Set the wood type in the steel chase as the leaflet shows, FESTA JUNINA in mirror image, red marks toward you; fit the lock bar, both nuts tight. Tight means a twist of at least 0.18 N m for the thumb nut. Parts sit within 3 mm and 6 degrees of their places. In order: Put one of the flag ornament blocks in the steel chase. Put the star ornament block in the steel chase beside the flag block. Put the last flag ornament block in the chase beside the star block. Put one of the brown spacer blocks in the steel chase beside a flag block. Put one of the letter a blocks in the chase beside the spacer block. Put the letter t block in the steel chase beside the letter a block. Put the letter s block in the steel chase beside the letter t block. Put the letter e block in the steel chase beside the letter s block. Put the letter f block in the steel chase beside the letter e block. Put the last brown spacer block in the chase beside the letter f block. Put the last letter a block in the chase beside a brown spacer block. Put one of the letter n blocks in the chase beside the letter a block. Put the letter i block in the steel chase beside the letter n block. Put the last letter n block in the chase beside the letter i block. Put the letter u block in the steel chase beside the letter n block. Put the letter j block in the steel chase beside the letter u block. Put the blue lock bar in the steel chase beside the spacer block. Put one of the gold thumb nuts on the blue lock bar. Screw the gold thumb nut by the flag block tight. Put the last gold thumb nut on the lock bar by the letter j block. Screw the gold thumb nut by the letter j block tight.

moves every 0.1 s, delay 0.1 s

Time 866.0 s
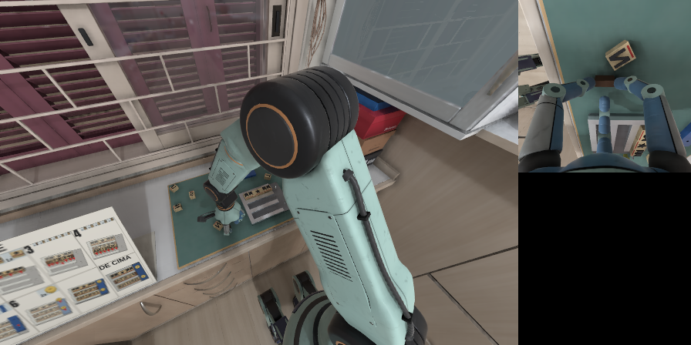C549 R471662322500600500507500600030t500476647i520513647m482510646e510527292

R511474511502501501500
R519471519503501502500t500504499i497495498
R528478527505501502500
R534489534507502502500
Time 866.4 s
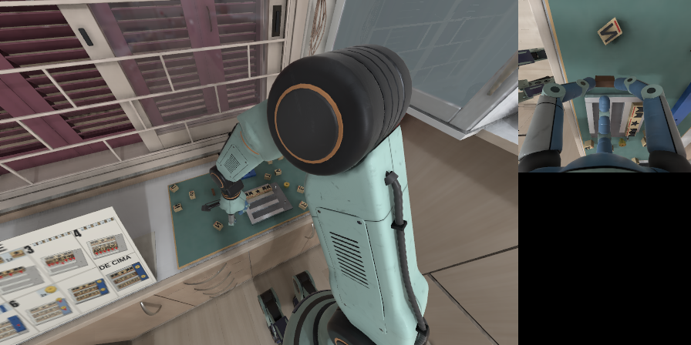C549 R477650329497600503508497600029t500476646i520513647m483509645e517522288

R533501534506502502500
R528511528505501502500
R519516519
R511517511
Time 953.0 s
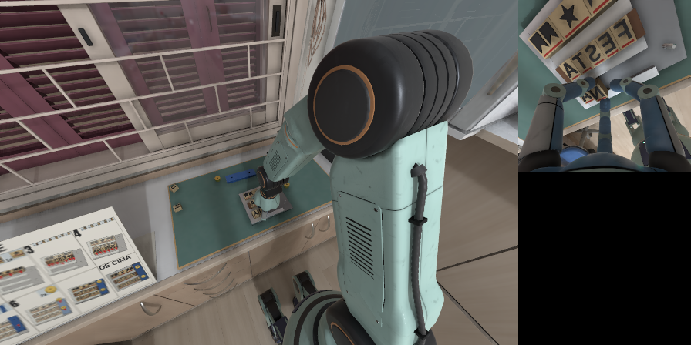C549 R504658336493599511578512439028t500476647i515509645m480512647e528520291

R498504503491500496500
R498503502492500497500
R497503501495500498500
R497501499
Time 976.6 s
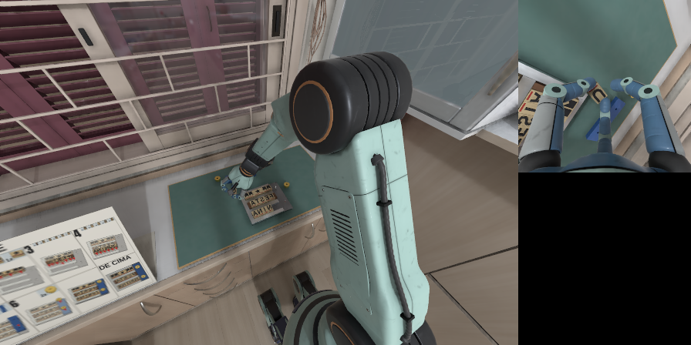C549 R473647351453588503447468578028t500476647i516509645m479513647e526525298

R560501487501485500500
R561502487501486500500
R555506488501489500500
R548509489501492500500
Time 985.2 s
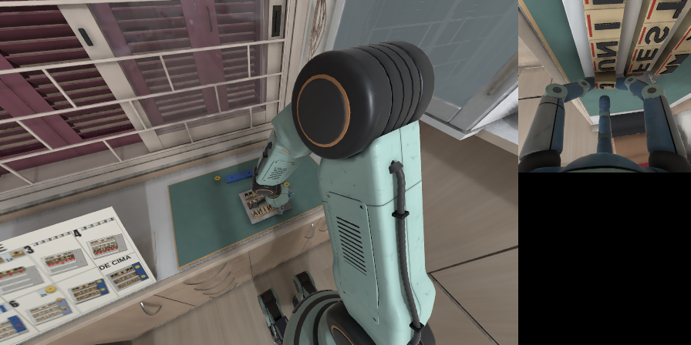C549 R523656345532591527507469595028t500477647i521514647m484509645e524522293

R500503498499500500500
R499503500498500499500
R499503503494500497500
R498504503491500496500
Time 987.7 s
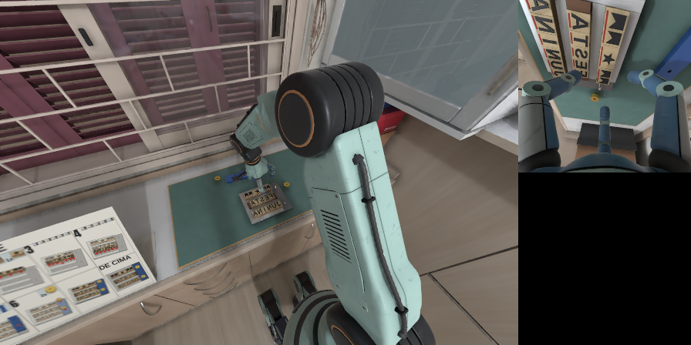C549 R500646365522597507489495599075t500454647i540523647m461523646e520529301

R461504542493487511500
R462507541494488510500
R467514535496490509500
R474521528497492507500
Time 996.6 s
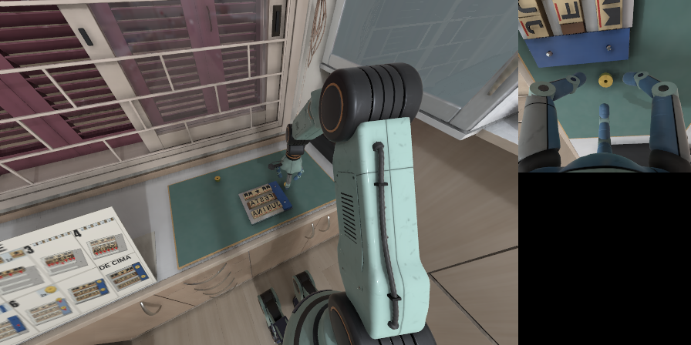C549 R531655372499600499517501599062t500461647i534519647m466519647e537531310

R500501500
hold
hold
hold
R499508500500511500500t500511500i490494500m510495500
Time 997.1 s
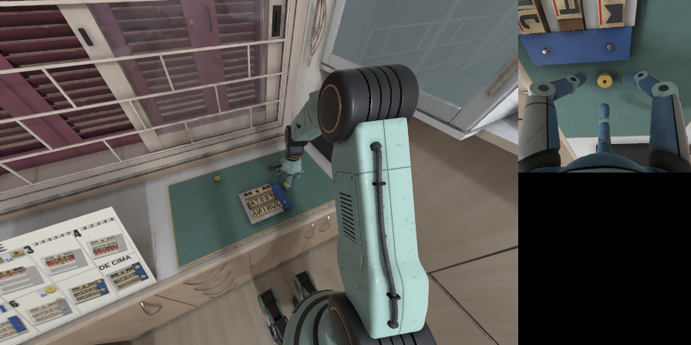C549 R531655372500600500515500599062t500461647i534519647m466519647e537532310

R498515500500520500500t500504499i496498499m504498499
R499517500500515500500t500504500i497498500m503499500
R500513500t500505500i496498500m504498500
R500508500t500505500i496498500m503498500
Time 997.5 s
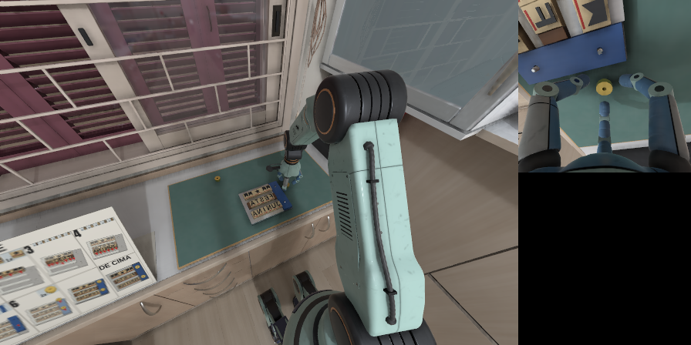C549 R531661372500600500534500594050t500467647i529517646m471517646e536534313

R500503500t500505500m504498500
R500501500t500503499i497498499m503498499
Rt500505498i494497498m506497498
Rt500502500i498499500m502499500
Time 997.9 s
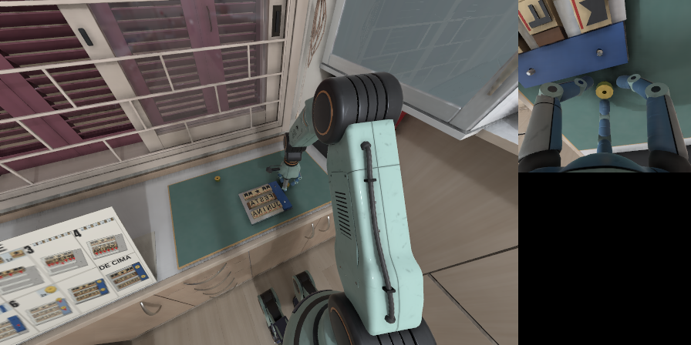C549 R531662372500600500534500594040t500473646i524514646m476514646e536535314

Rt500503499i496498499m504498499
Rt500503501i498499501m502499501
Rt500510501i492495501m508495501
Rt500509501i492495501m508495501
Rt500501499i498498499m502499499
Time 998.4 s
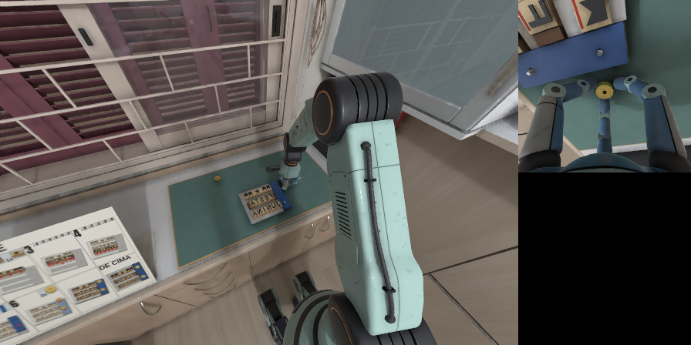C549 R531662372500600500534500594031t500477646i521512646m480512646e536535314

Rt500504497i494496496m507496496
Rt500509494i488493492m513492492
R500499500500499500500t500508496i491496495m510494495
R499491500500494500500t500507497i491497496
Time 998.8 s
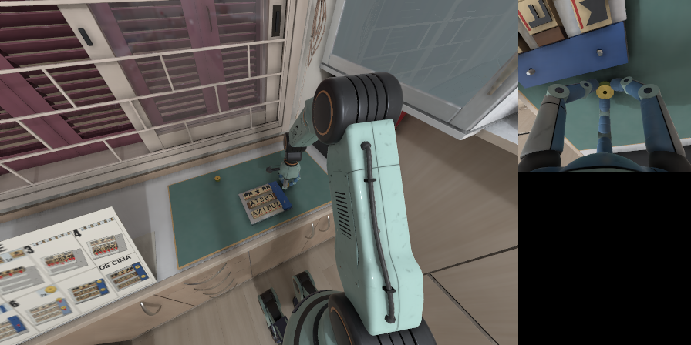C549 R531663372500600500534500594021t500482646i516508645m483510646e536535314

R497483499500487500500t500506498
R496482499500471500500
R496486499500456500500
R496490499500450500500t500508497i490496496m511493495
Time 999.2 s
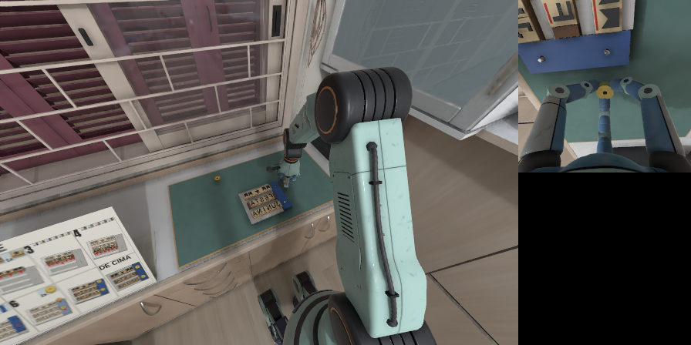C549 R530657372500600500511500599021t500482646i516509645m483510646e536533311

R496491499500448500500t500509496i489495495m512492493
R496491499500448500500t500510495i487494494m514491492
R496493499500450500500
R495494499500449500500
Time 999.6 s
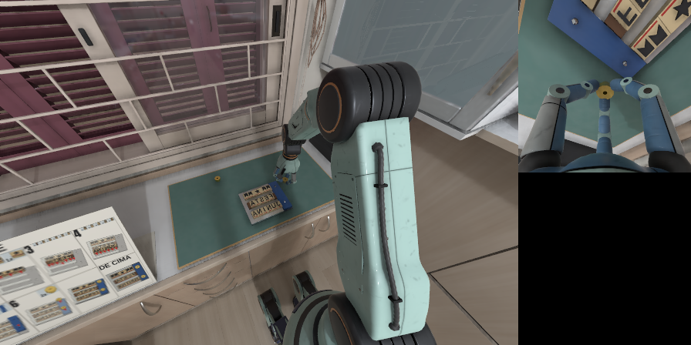C549 R528653372500600500439500579020t500483645i516509645m483509646e535530308

R495494498500449500500
R494495498500448500500
R493496498500449500500
R493497499500449500500
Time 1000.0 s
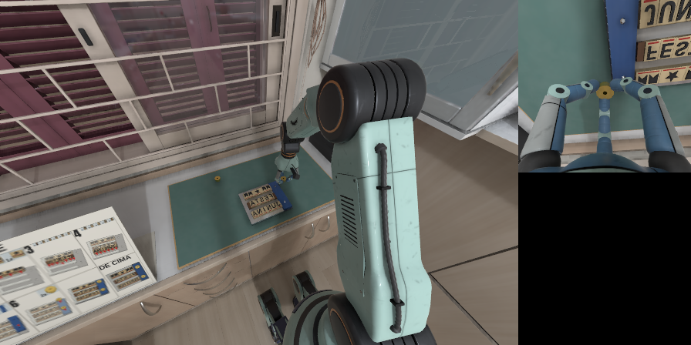C549 R526650371500600500401500513020t500483645i516509645m483509646e535529307

R493499499500450500500
R492501498500448500500
R491501497500448500500
R490502497501450500500
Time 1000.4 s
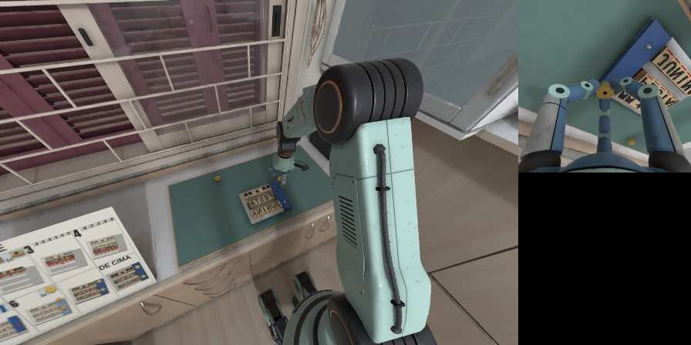C549 R522650370500600499421499439020t500483645i516509645m483509646e534529306

R490504498501450500500
R491508498500456500500
R492511498500466500500
R495507499500482500500
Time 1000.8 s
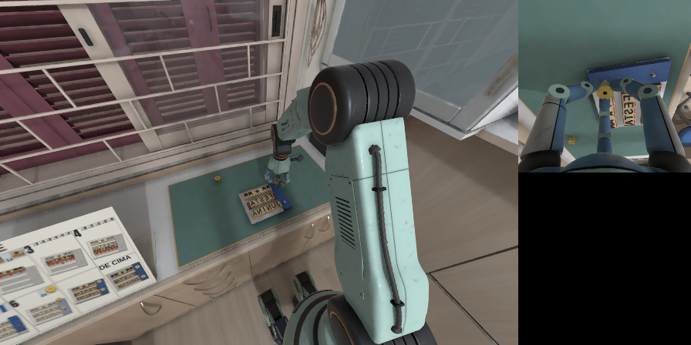C549 R518652369500600500481500402020t500483645i516509645m483509646e532530307

R498502499500493500500
Rt500507497i490496496m512492494
Rt500505498i492498497m509493495
R500501500
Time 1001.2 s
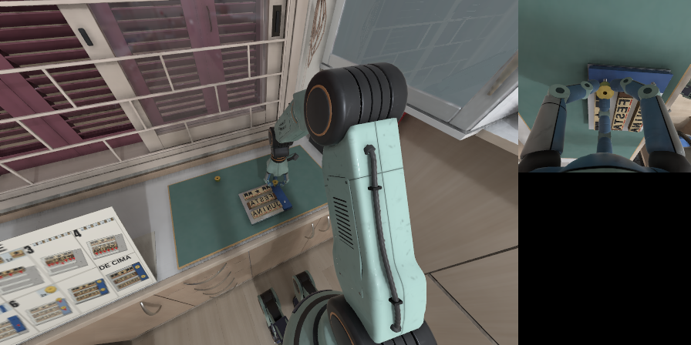C549 R517654369500600500498500400020t500483645i516509645m483509646e531531308

R501503500
R502504500t500506497
R502504501
R500503501
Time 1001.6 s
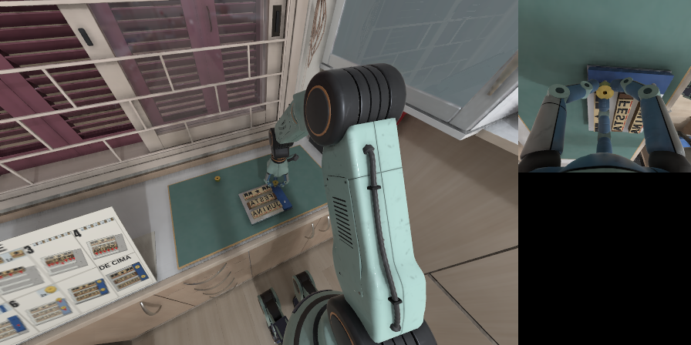C549 R517655369500600500498500400021t500482646i516509645m483509646e531531308

R500502500
R500503499
R500504500
R500503500
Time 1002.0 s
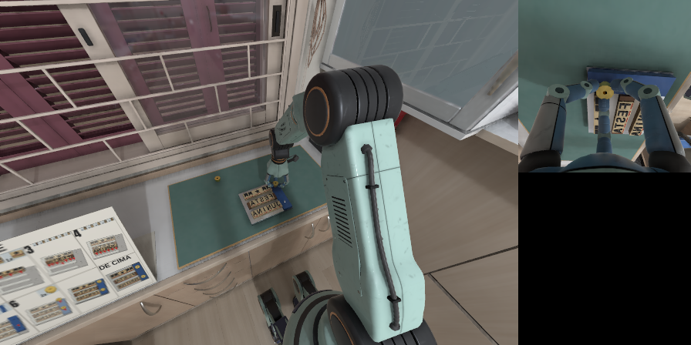C549 R517656369500600500498500400021t500482645i516509645m483509646e531532309

R500502500t500507497i491495496m512494494
Rt500509496i490494495m513493493
Rt500510496i488493494m515492492
hold
R500502500500504500500t500509497i489494495m514492493
R500502500500525500500t500508497i490495496m513493494
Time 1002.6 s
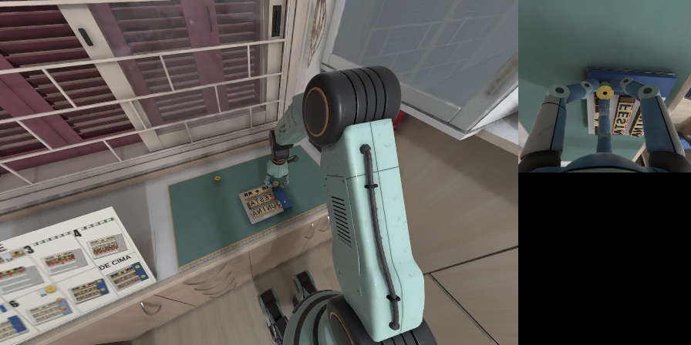C549 R517657369500600500497500400020t500483645i516509645m483509645e531532309

R500502500500547500500t500507497i491496496m512493494
R500502500500558500500m510492495
R500502500500560500500t500506497i491497496m509492495
R500502500500559500500i491498496
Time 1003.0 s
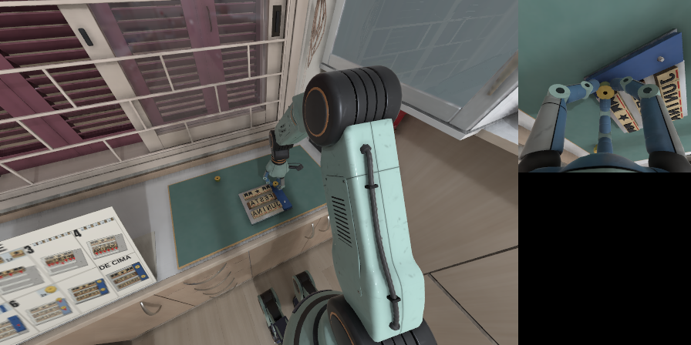C549 R517657369500600500435500424020t500483645i517508645m484510645e531532309

R500502500499560500500
R500502500499560500500t500505498i491498497
R500502501500559500500
R500502501500559500500
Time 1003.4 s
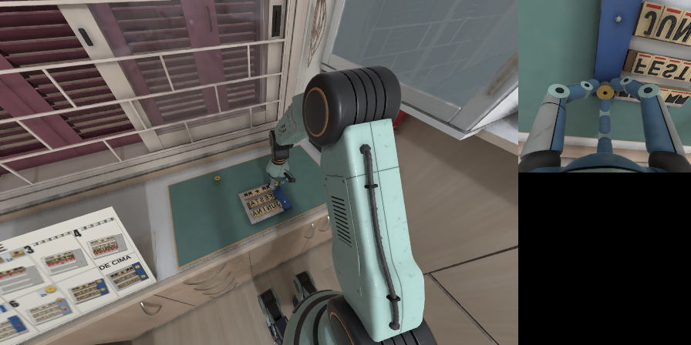C549 R517657369500600499400500504021t500482645i517508645m484510645e531532309

R500502501500560500500
R500502501500561500500i491499497m508493496
R500502501500559500500
R500502501500560500500
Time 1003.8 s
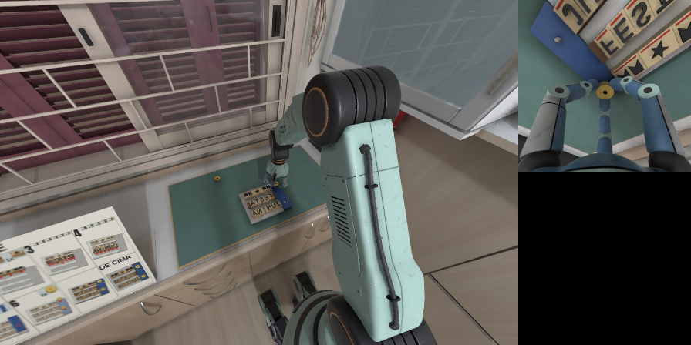C549 R517657369500600500441500580021t500482646i517508645m484509645e531532309

R500502501500559500500
R500502501500559500500m507493496
R501502501500560500500i491500497
R501502501500560500500
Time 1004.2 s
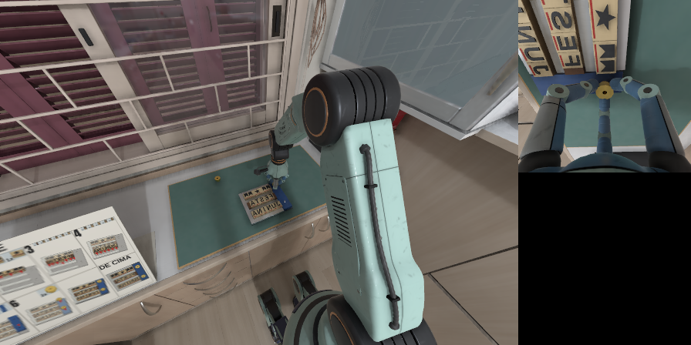C549 R517657369500600499525501597021t500481646i517508645m484509645e531532309

R501502501500560500500t500507497
R501502501500560500500
R501502500500561500500
R501502500500561500500
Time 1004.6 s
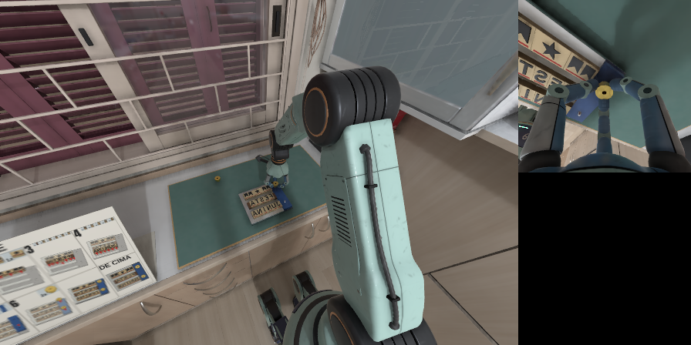C549 R517657369500600500591500542021t500481646i516508645m483508645e531532309

R501502500500560500500
R501502500500559500500
R501502500500561500500
R501502500499560500500
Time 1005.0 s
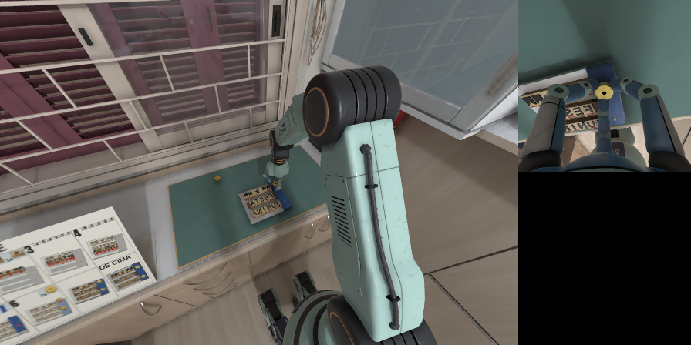C549 R517657369499600500594501465021t500481646i516508645m483508645e531532309

R500502500499555500500
R500502500500535499500
R500502500500512499500
R500502500500502500500
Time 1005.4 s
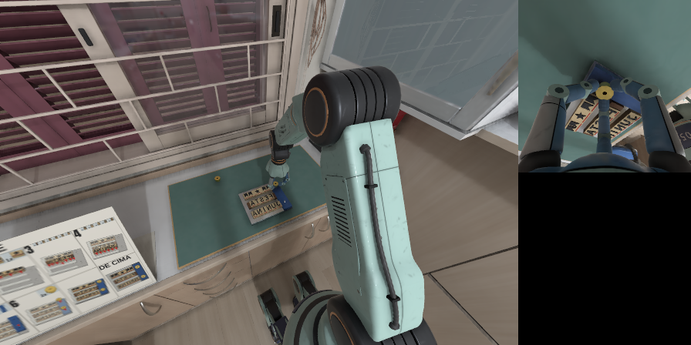C549 R517657369500600500544500410021t500482645i515509645m483509645e531532309

hold
Rt500504498i495499498m507495497
R500500500t500502499i498499499m502498499
R499499500500496500500t500499500i501501500m499500500
R499500500500476500500t500497500i503502500m497502500
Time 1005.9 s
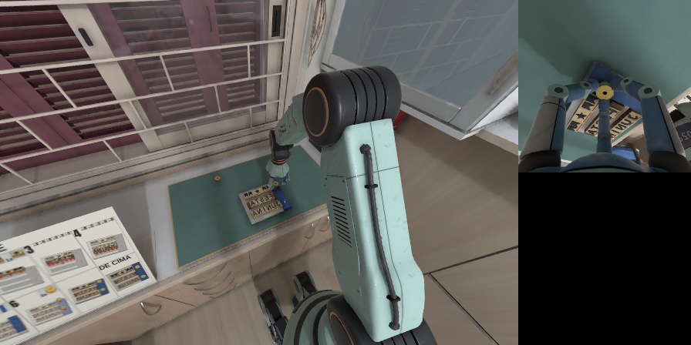C549 R517657369500600500544500410022t500481645i516509645m482509645e531532309

R500500500500453500500t500496500
R500500500500443500500
R500500500500441500500m499501500
R500500500500442500500t500498500i502501500
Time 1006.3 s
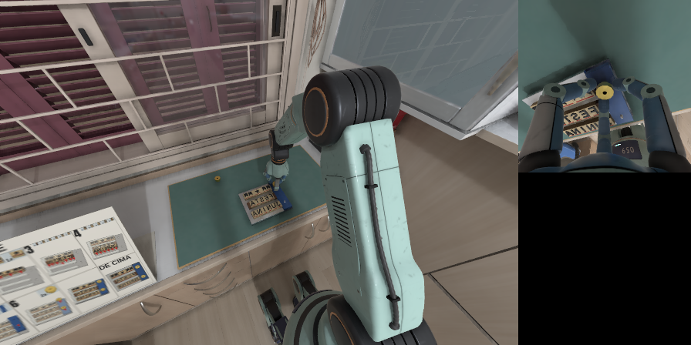C549 R517657369500600500592500460029t500477645i519511645m480511645e531532309

R500500500500442500500t500498501i503501501m499501501
R500500500500440500500t500498501i503501501m499502501
R500500500500440500500i502501501m499502501
R500500500500441500500t500499500
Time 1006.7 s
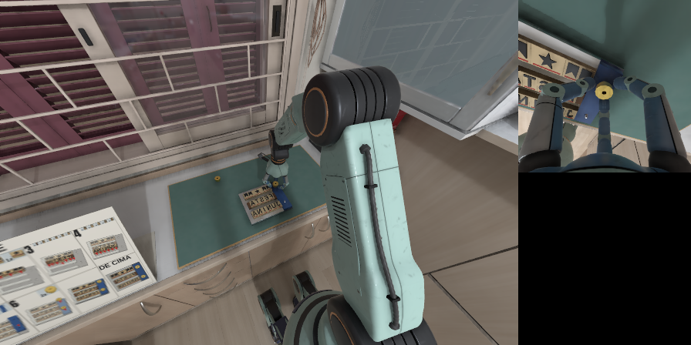C549 R517657369500600500589500546033t500475646i521512646m479512646e531532309

R500500500500442500500t500499500
R500500500500442500500m499500500
R500500500500441500500
R500500500500441500500
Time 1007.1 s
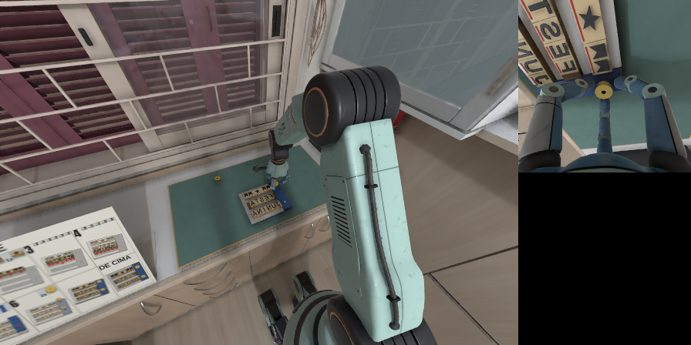C549 R517657369500600500521500598034t500474646i522512646m478513647e531532309

R500500500500440500500
R500500500500442500500
R500500500500441500500
R500500500500441500500
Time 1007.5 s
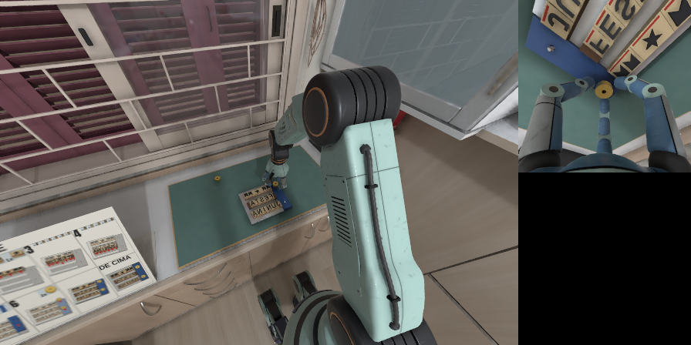C549 R517657369500600500437500578035t500474646i522512646m478513647e531532309

R500500500500440500500
R500500500500442500500
R500500500500443500500
R500500500500442500500
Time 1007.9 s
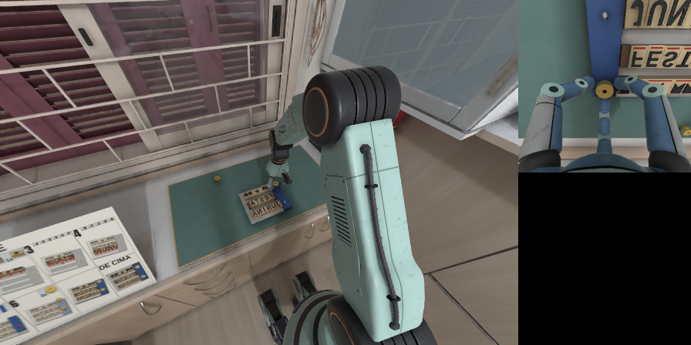C549 R517657369500600500400500509035t500474646i522512646m478513647e531532309

R500500500500442500500
R500500500500442500500
R500500500501442500500
R500500499501441500500
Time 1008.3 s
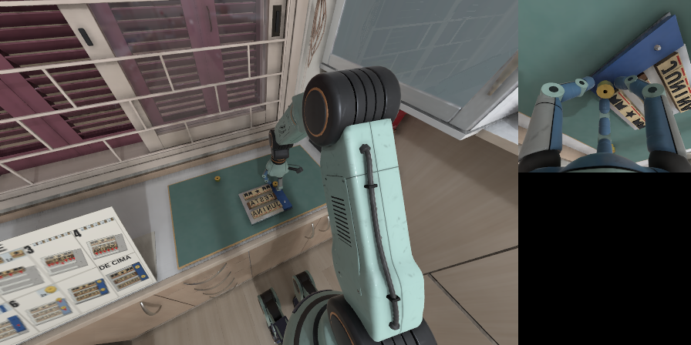C549 R517657369500600499438499421035t500474646i522512646m478513647e531532309

R500499499500446500500
R500498500500465500500
R500499501500488500500
R500500500500498500500
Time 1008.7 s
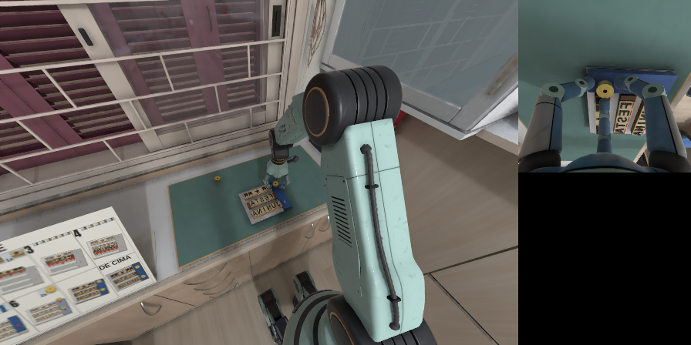C549 R517656369500600500497500400035t500474646i522512646m478513647e531532309

hold
Rt500505500i495497500m505497500
Rt500503500i499499500m502499500
Rt500504499i494497498m506497498
Rt500504500i496498500m504498500
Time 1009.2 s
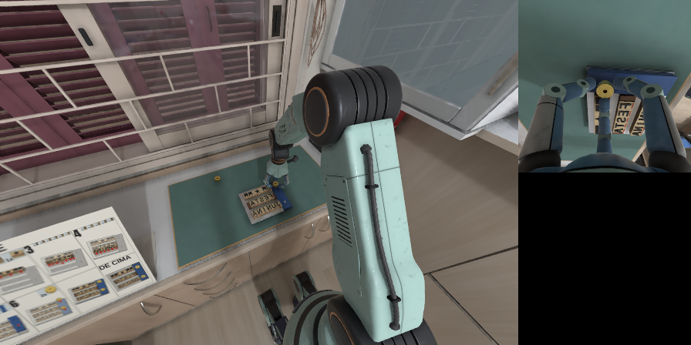C549 R517656369500600500497500400029t500477646i519511646m480511647e531532309

hold
Rt500503501i502501501m498501501
Rt500504500
Rt500502499i496498498m504498498
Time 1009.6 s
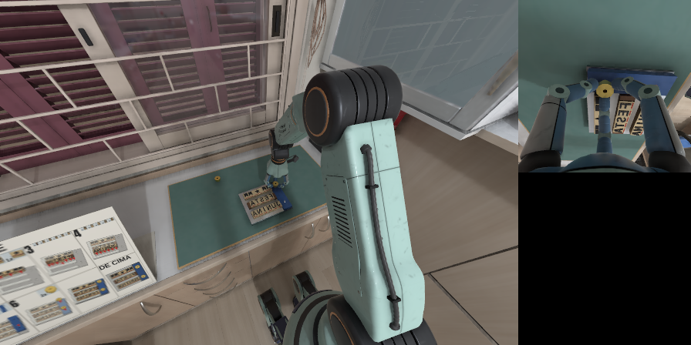C549 R517656369500600500497500400025t500481647i518510647m482510647e531532309

Rt500504497i491495496m509495496
Rt500507496i487493494m513493494
R500500500500504500500i489493495m511494495
R500500500500525500500
R501500499500547500500
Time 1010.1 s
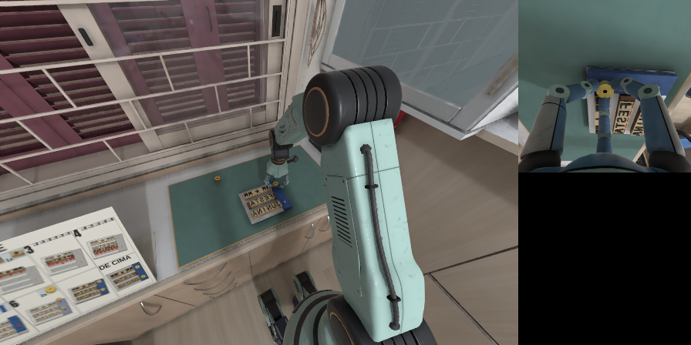C549 R517656369500600500495500400021t500482646i517509646m484509646e531532309

R501499499500557500500i489495495
R501499500500559500500
R500500500500559500500
R500500499499559500500
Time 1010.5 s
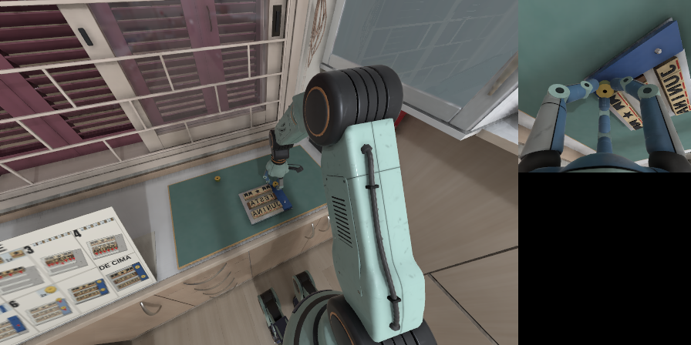C549 R517656369500600500434500425021t500482646i517508646m484509646e531532309

R500500499499559500500
R500500500500558500500
R500499499500560500500
R500499499500559500500
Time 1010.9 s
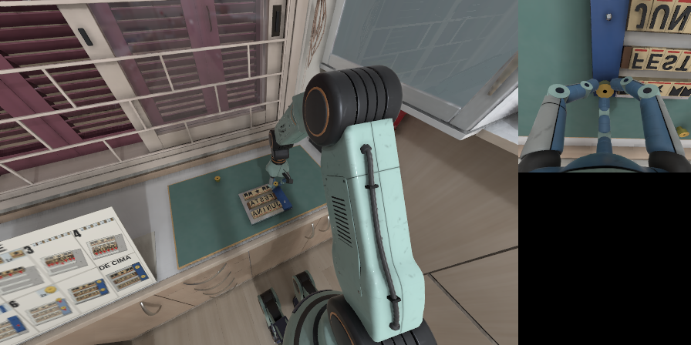C549 R517656369500600500401500516021t500482646i517509646m484509646e531532309

R500500500500559500500m509494496
R500500500500559500500
R500500500500560500500
R499500500500559500500
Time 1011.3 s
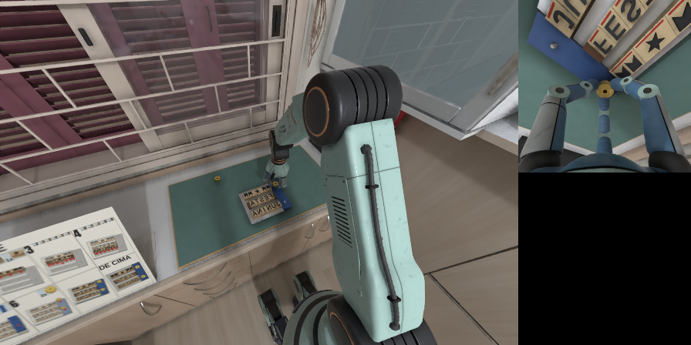C549 R517656369500600500451500587021t500482646i517509646m484508646e531532309

R499500500500560501500
R500500500500559501500
R500500500500560500500
R500500500500560500500
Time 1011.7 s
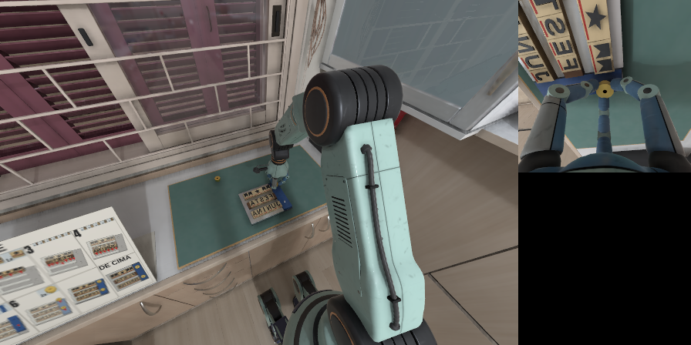C549 R517656369500600500536500593021t500482646i517509646m483508646e531532309

R500500500500558500500
R500500501500559500500
R500500501500560500500
R500500500500560500500
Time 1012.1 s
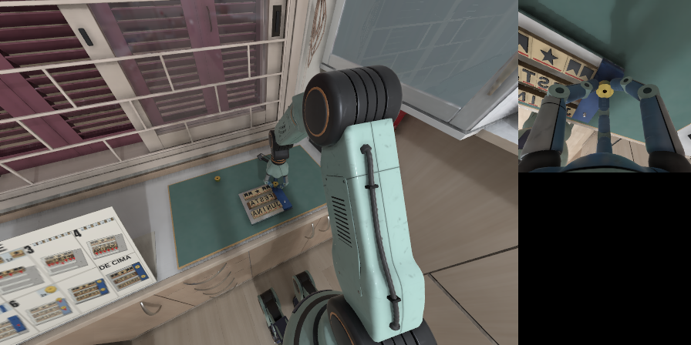C549 R517656369500600500595500530021t500482646i517509646m483508646e531532309

R500500500500559500500i490494495m510494495
R500500500500558500500
R500500500500558500500
R500500500500555500500
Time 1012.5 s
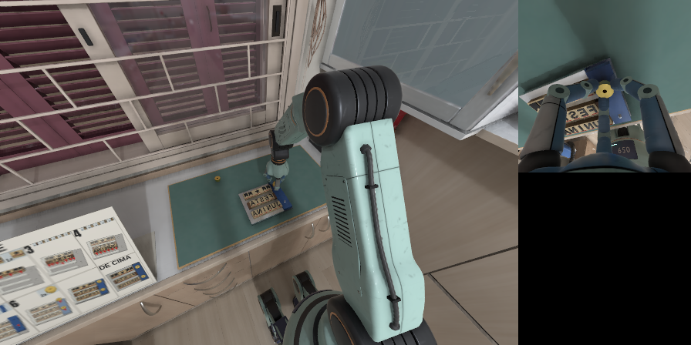C549 R517656369500600500583500444021t500482646i517508646m484508646e531532309

R500500500500535500500
hold
hold
hold
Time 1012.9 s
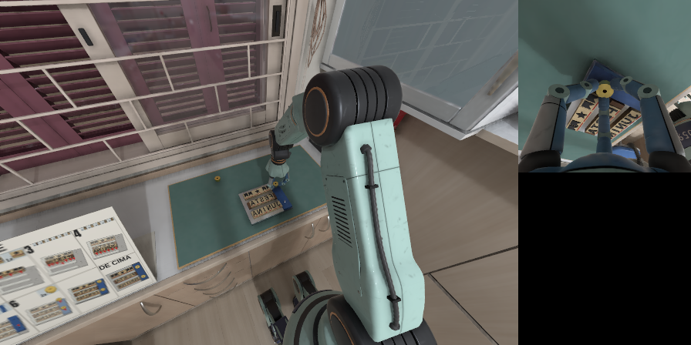C549 R517657369500600500543500410021t500482646i517508646m484508646e531532309

R500498501t500504499i495497498m505497498
R500497501500496500500t500501500i499500500m501500500
R500498501500475500500t500498500i502501500m498501500
R500498501500453500500t500496500i503502500m497502500
R500499500500443500500t500495499i504501499m497502499
